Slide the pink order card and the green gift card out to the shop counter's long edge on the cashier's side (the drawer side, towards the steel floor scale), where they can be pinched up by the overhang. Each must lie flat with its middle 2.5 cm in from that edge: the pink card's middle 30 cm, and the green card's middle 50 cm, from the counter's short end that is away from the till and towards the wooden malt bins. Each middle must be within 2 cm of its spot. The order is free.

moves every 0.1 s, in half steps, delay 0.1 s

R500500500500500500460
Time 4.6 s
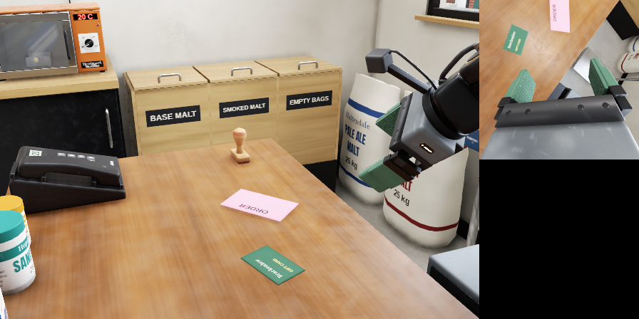C523 R545565399454568558540458581094e637500407

R494502500498500498460
R486506499494500496460
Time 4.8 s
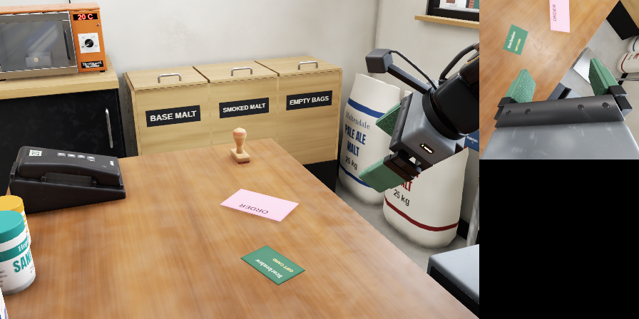C523 R545565399454568558540458581094e637500407

R470516500489500491500
R452528499483500487460
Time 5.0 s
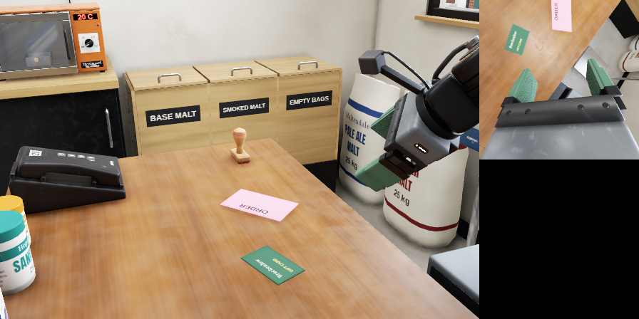C523 R542566399456570556539459583082e636500406

R432540496477500484460
R416552493471498484460
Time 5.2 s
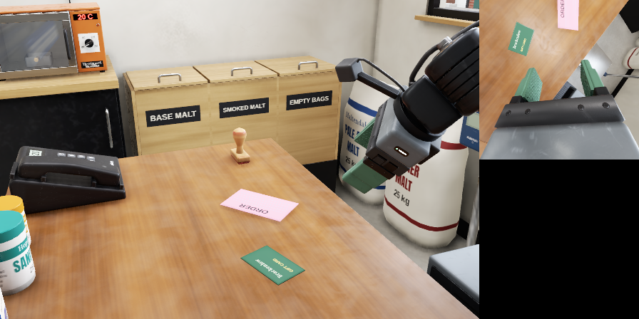C523 R537569399460576551537463585064e631500404

R410560494467494486460
R410566494467492490460
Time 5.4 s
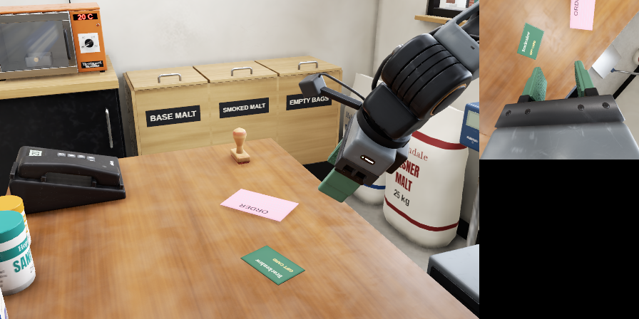C523 R527575398464584541534471589046e622501401

R414572495468492494460
R418576493470492498500
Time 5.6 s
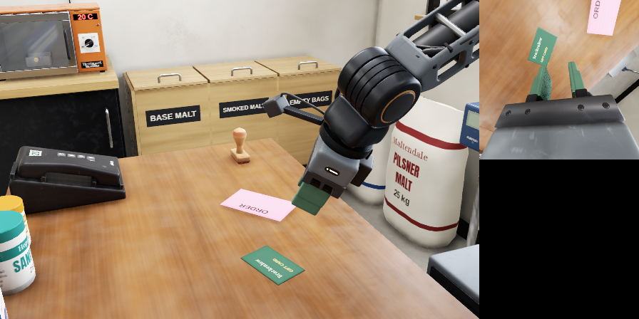C523 R518582398466589530531481593028e612503399

R428576493472492498500
R442574494478492501500
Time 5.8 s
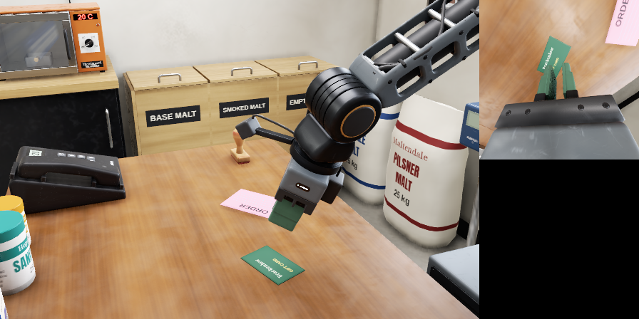C523 R511588397467592522529488595014e603506399

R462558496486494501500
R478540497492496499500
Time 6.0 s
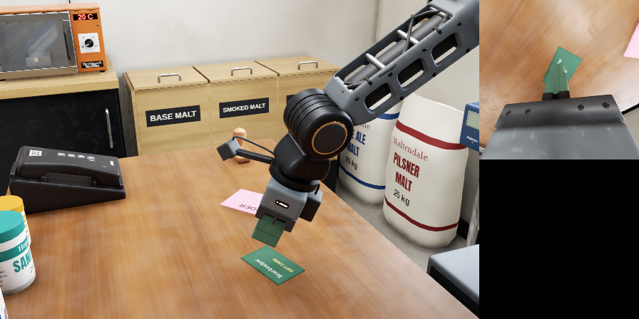C523 R504598397467594512526497597000e595509399

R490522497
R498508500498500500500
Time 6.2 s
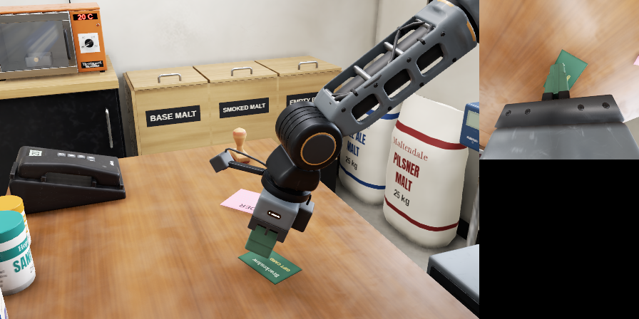C523 R502602396467594509525499597000e591511399

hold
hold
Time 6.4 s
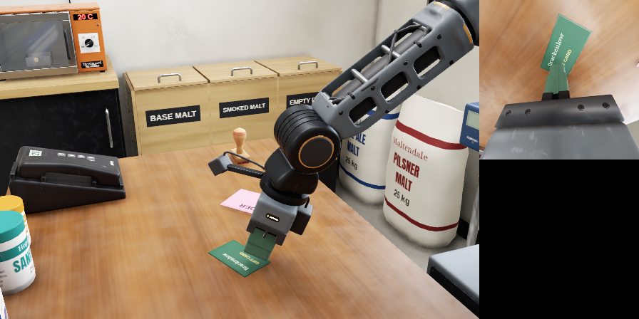C523 R502602396467594509525500597000e590512399

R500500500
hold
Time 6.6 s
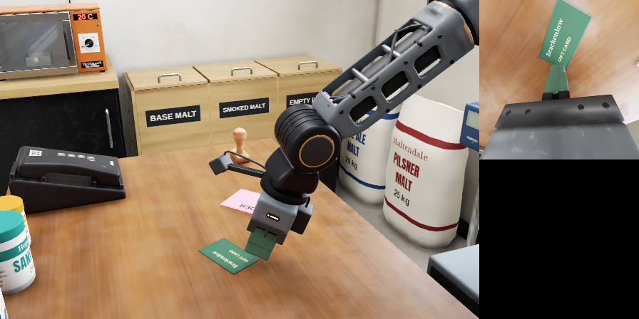C523 R502602396467594509525500597000e590512399

hold
R494496502500498502500
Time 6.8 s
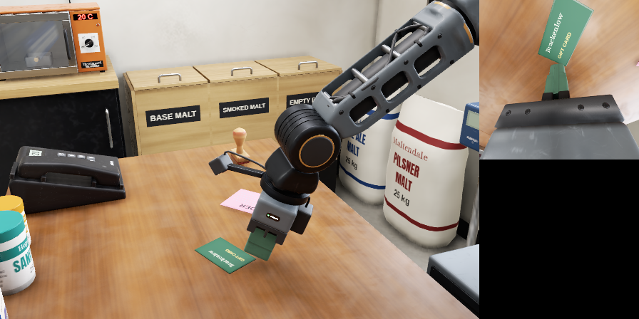C523 R502602396467594509525500597000e590512399

R486490505
R465486514500496502500
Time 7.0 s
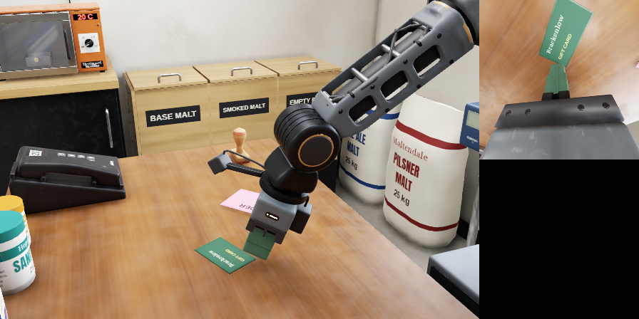C523 R501601396466594508524500597000e590512399

R445486521500496502500
R434496524500496502500
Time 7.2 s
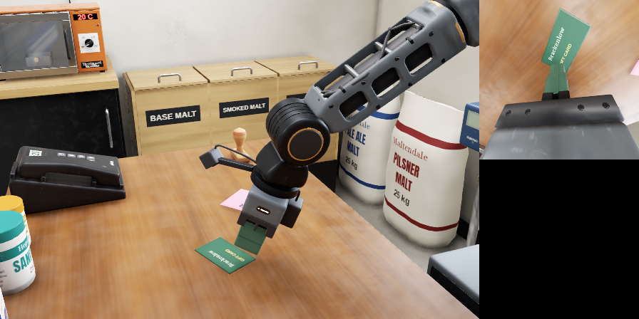C523 R496600398465594508523500597000e589513400

R434506524502496502500
R449514521
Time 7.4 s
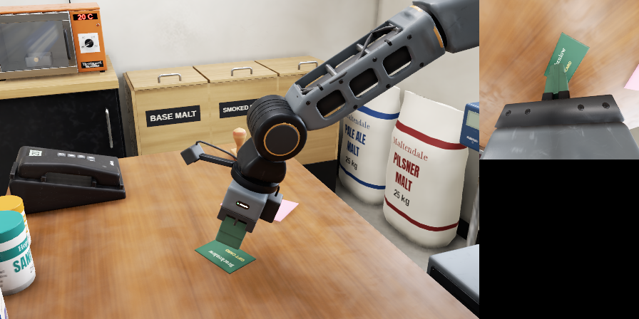C523 R489600401465593507521500598000e584516401

R469514512500498502500
R486510505
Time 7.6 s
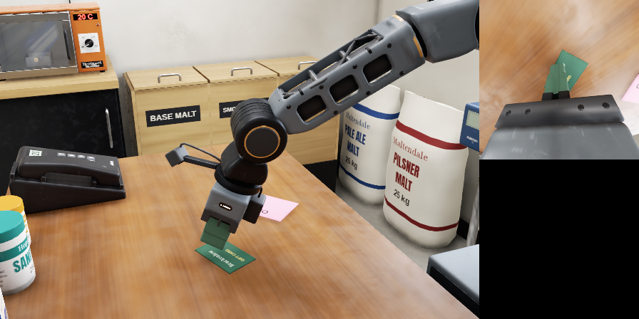C523 R485601402465593508521500598000e580520402

hold
R500500500
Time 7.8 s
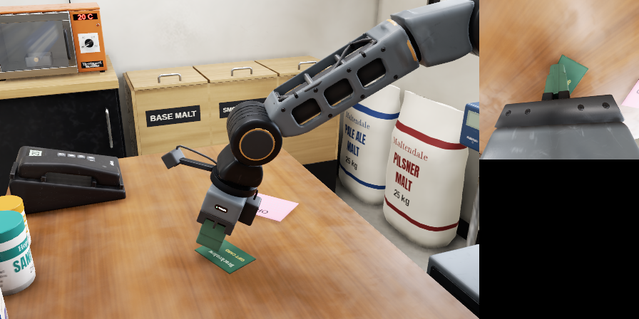C523 R483602403464593507520500598000e578521402

hold
hold
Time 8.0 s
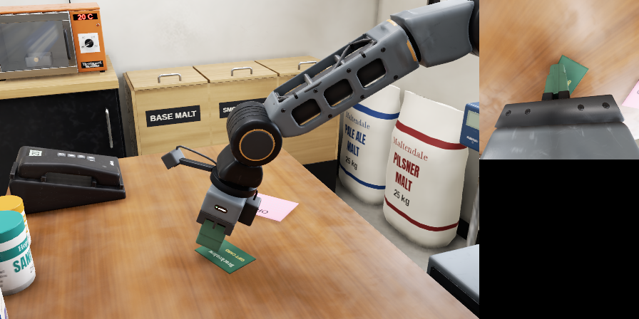C523 R483602403464593507520500598000e578521402

R500508500
R500518500
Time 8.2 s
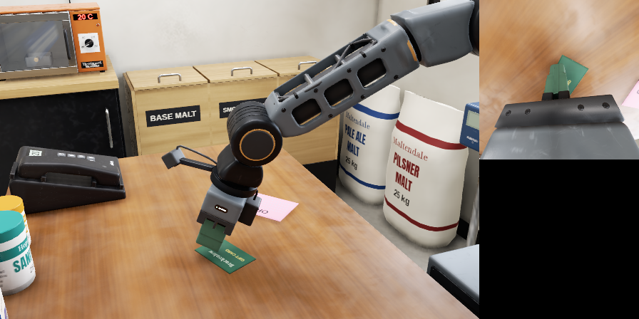C523 R483602403464593507520500598000e578521402

R500520500
R502518500
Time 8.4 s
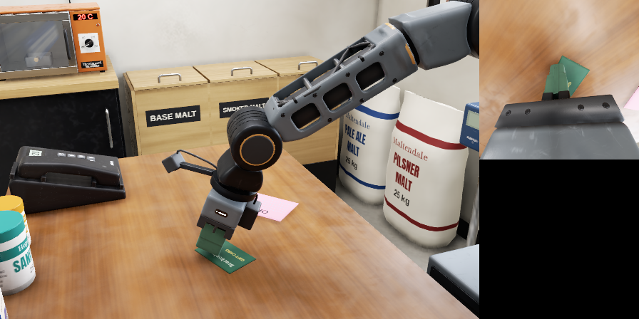C523 R483604403464593507520500598000e577522402

R508514503
R518518503500500498500
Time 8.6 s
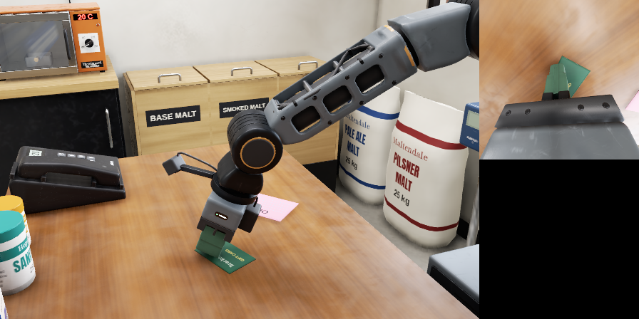C523 R483605403463593507520500598000e577522402

R538518506500500496500
R557518512500500494500
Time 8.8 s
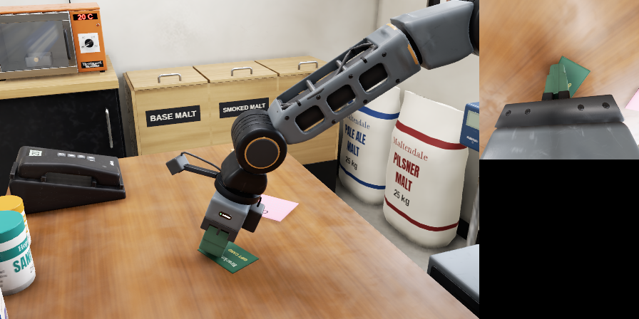C523 R485605403463593507520500598000e578521402

R573516515
R583516517500500494500
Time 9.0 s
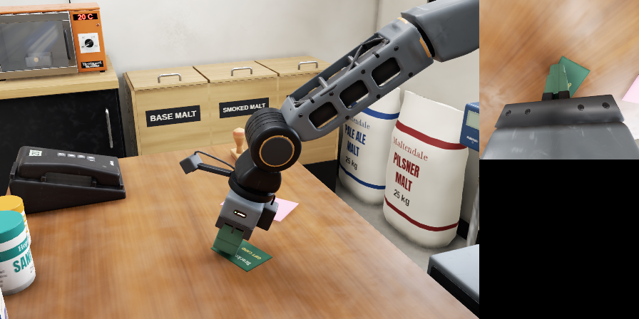C523 R491605404464593507520500598000e581518402

R589516518498502494500
R589514518498502494500
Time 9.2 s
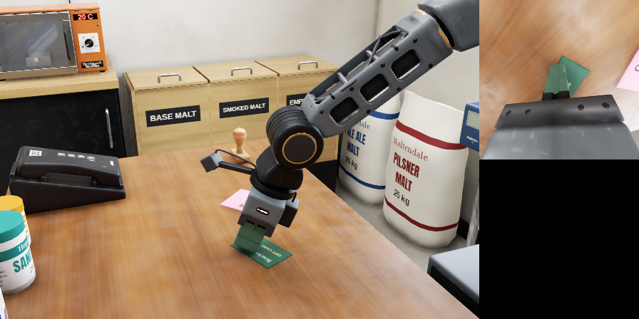C523 R500605406465593507520500598000e587514403

R589514518
R589514518500502494500
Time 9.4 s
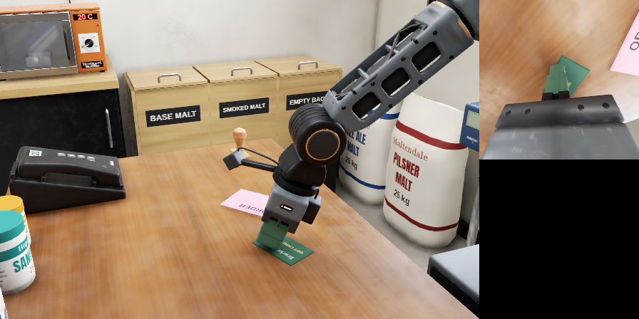C523 R509605408466594507521501598000e593510404

R589514518
R589512518500502494500
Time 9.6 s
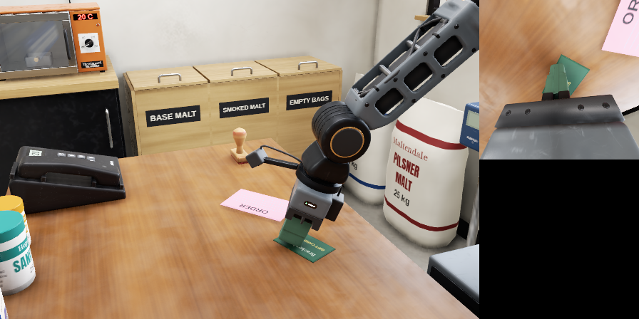C523 R518605409467594507522500598000e599507404

R589510520500504494500
R589510520498504494500
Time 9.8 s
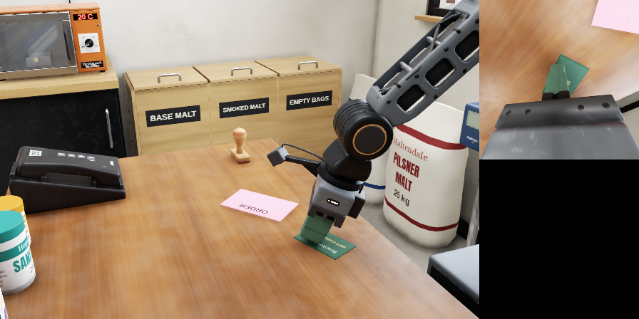C523 R527605411468595507522500597000e605505405

R579510515498504494500
R563510512
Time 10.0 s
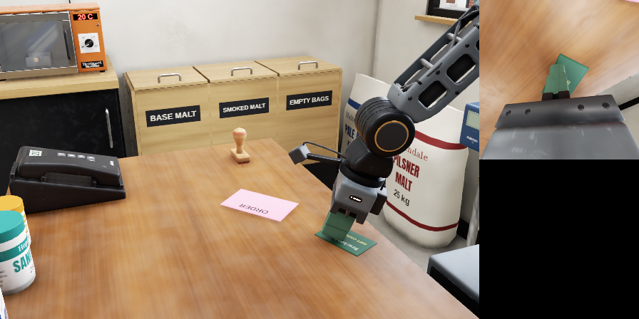C523 R535605413470595507524501597000e612503405

R544510509
R528510506500502498500
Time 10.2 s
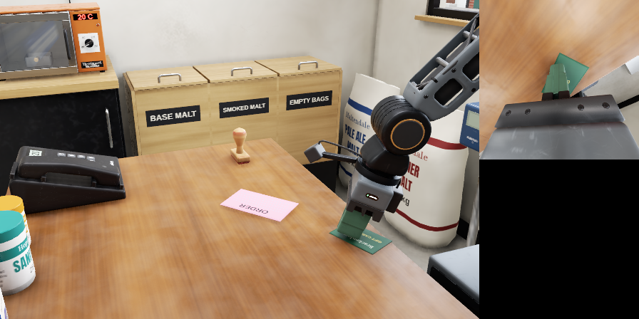C523 R541606414470595507525501597000e617501405

R516510503
hold
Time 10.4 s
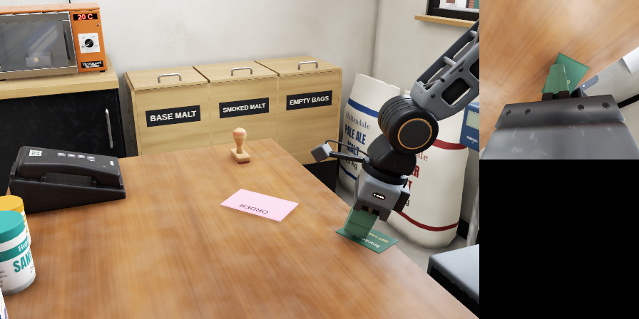C523 R543606414470595507525501597000e619501405

hold
R504508502
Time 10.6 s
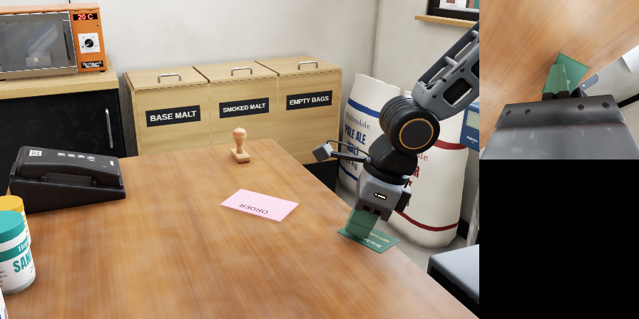C523 R543606414471595507525501597000e620501405

hold
R504508502500500498500
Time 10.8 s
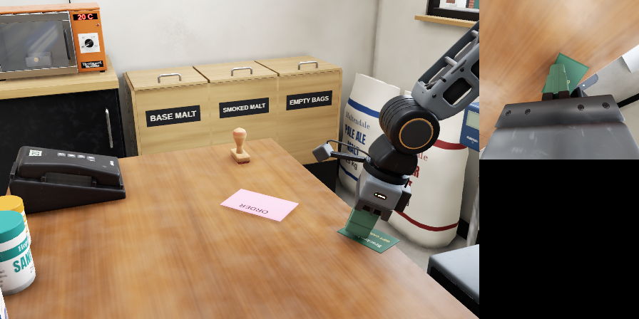C523 R543606414471595507525500597000e620501405

R500500500500500500500
R500492500
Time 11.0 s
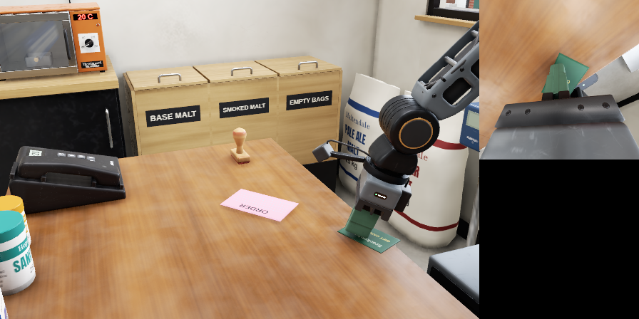C523 R543606414471595507526500597000e620501405

R500484502500500500500
R489476509502502500500
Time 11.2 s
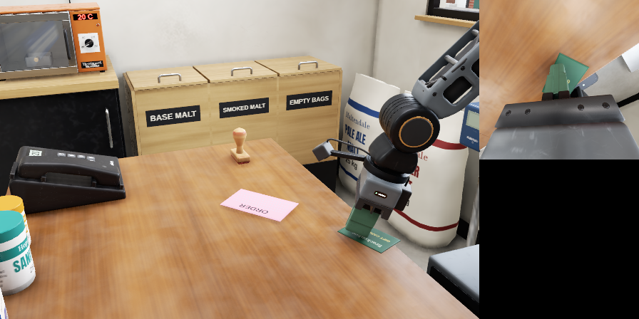C523 R543605414471595507526501597000e620501405

R475470516502504504500
R452468531502508506500
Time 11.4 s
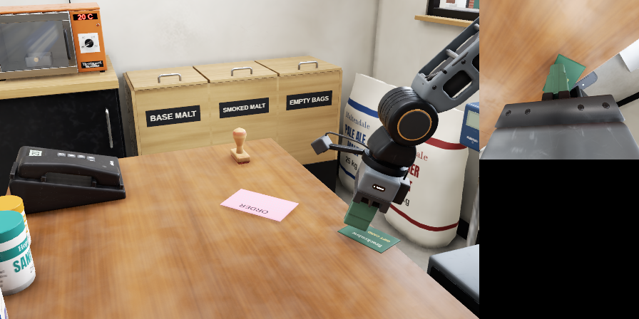C523 R542602416471595508526500596000e621501405

R433468544502510506500
R421476551502510506500
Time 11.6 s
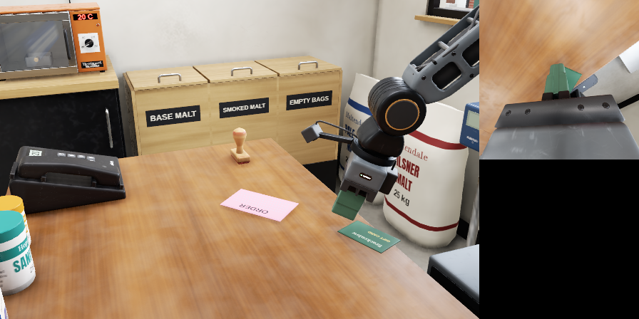C523 R538599418469595509529500596000e620501405

R418484553502510504500
R418494553502510504500
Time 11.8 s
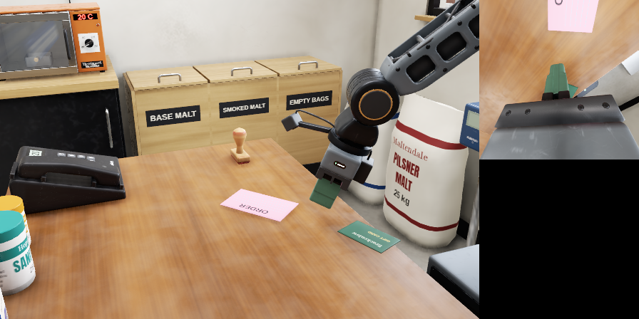C523 R528596425467594511533500594000e615502407

R418502555502510504500
R416510555502508502500
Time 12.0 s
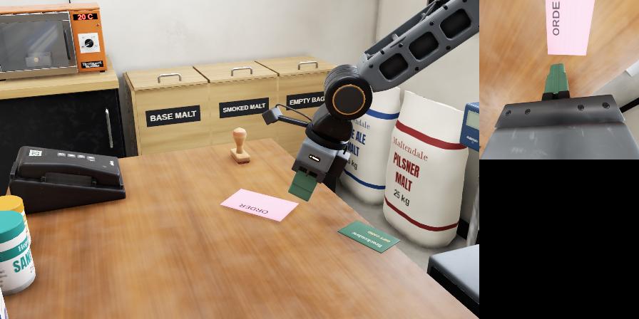C523 R519595431467594513536500593000e608504409

R421516551502508502500
R429526544500506502500
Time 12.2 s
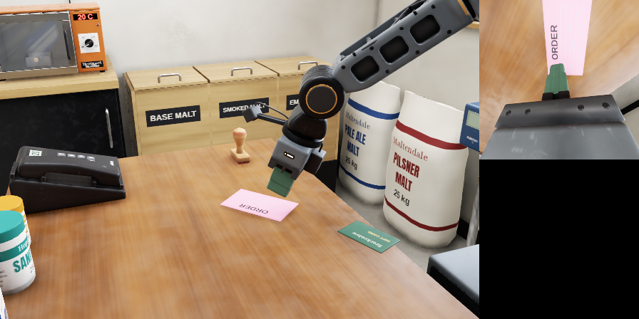C523 R510596436467593514539500592000e600507411

R441530538500506500500
R460528526
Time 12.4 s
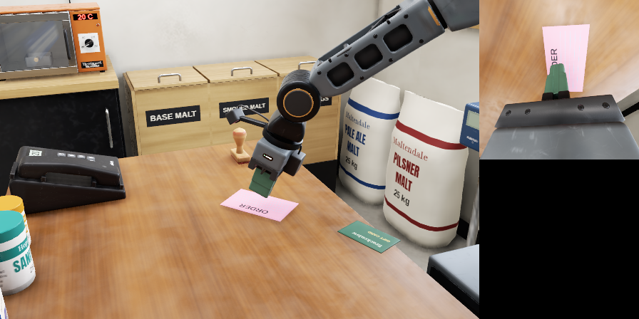C523 R503599441467593514541500591000e592511414

R477522513500502500500
R492510505
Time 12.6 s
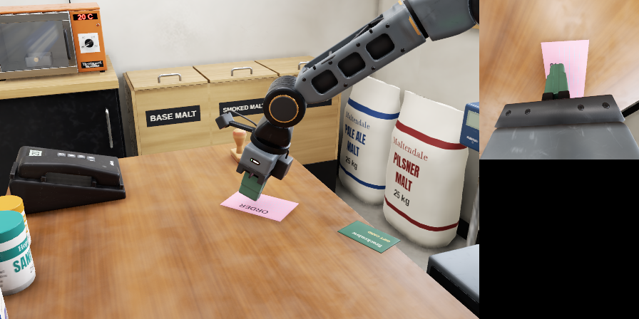C523 R499602443468594515542500591000e587515416

hold
R500500500
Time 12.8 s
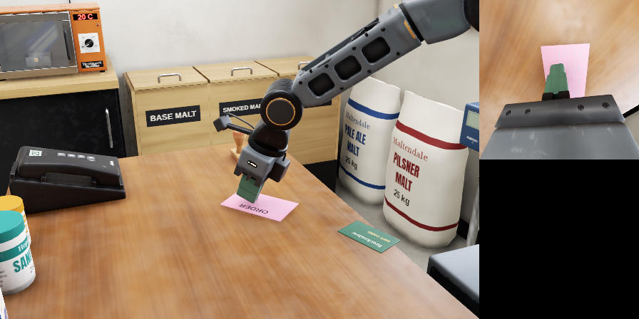C523 R499603444468594515542500591000e586516416

hold
hold
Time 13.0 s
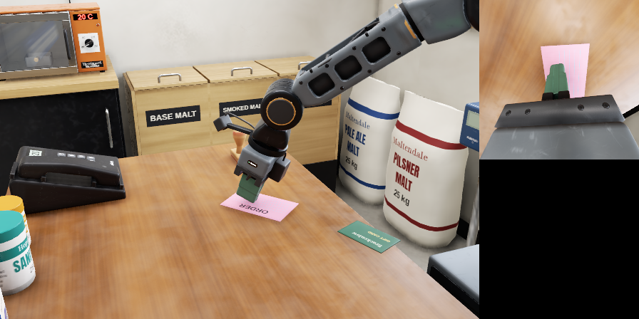C523 R499603444468593515542500591000e586516416

R500506500
R500514500
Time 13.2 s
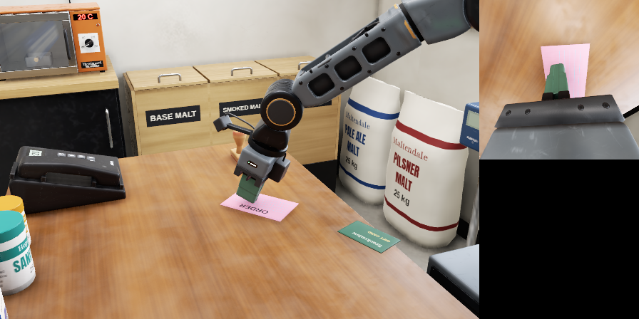C523 R499603444468593515542500591000e586516416

R500516500
R502516500
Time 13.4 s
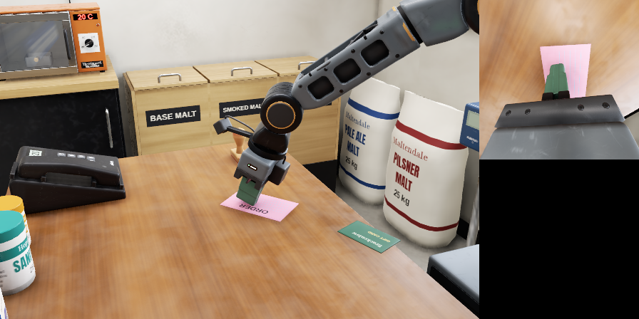C523 R499605444468593515542500591000e585516417

R508516505
R513516509500502498500
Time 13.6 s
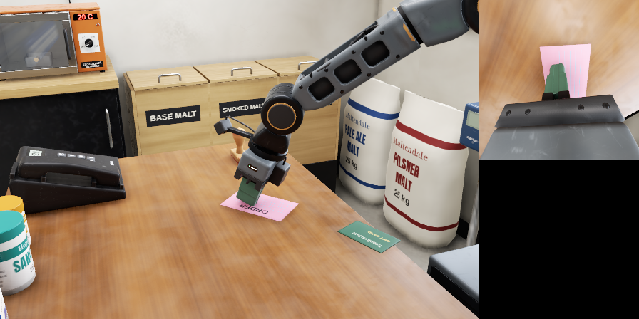C523 R499605444467593515542500591000e585516417

R529518520500506496500
R544518529498508496500
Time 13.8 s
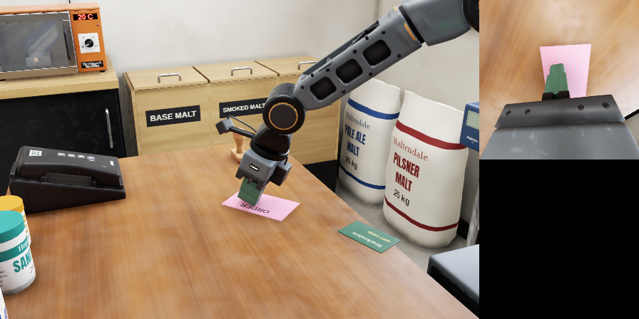C523 R500605445467593515543500590000e586516417

R556518538498510496500
R561516542500510496500
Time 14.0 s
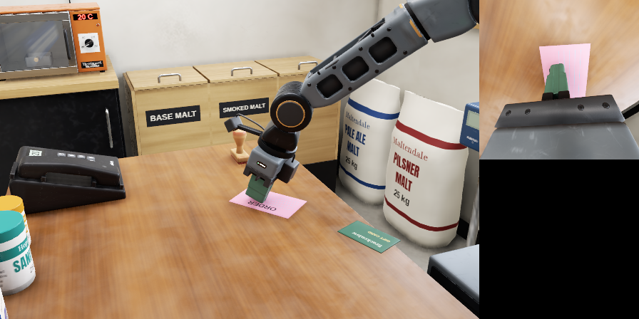C523 R503605447468593516545501589000e588515417

R565516542500512496500
R565516542500514496500
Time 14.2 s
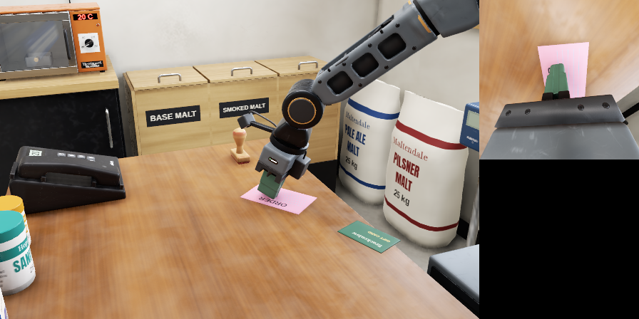C523 R509605451468593517549501587000e591513418

R565516544500514496500
R565514544498514494500
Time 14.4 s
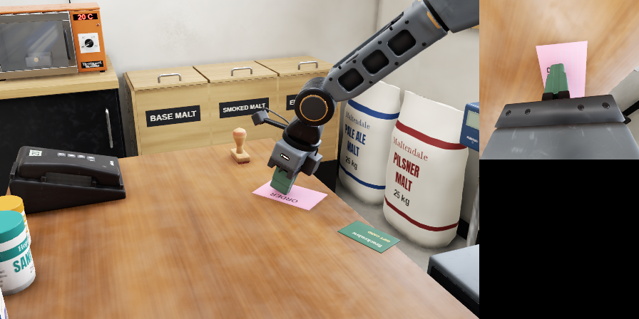C523 R517605456470594519554501584000e595511419

R558516538498512496500
R546516529500510496500
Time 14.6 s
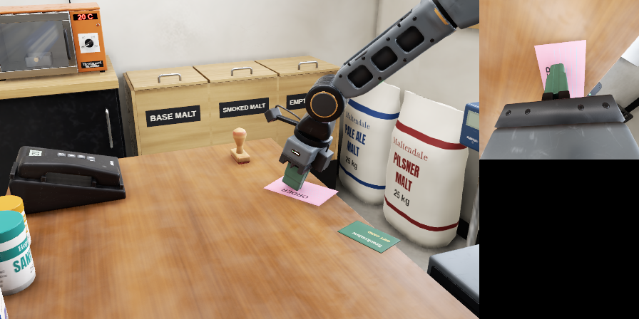C523 R523605460472594519558501581000e598510420

R535516520500506496500
R523516514500504498500
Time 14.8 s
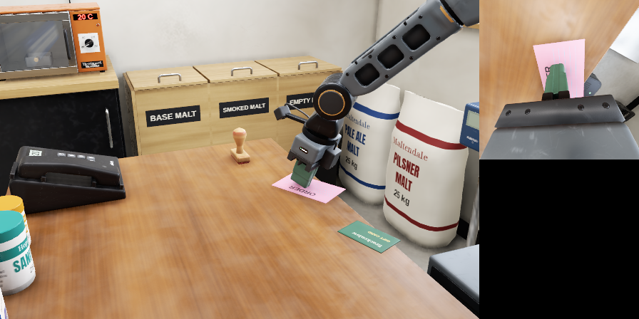C523 R527605463473594520561501579000e600509420

R513516509
hold
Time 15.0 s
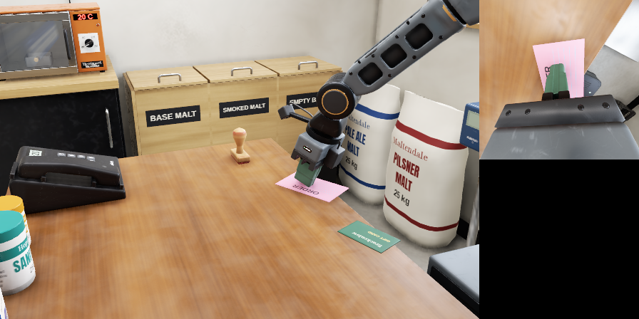C523 R528605464473594520562501579000e601508421

hold
R502492502
